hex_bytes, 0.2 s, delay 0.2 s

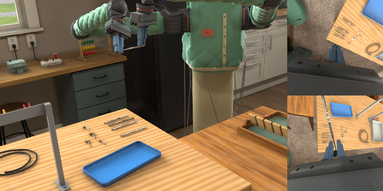R -125 303 1351, 1 78 -62, -64 -47 -60, 13. L -25 260 1271, -17 98 7, -64 -6 -77, 5. Camera 1402, -2 36 93, 100 6 0

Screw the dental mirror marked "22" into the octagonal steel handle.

8037FD7FD52B80077BE2D80081F7FC9DE80271BFFF
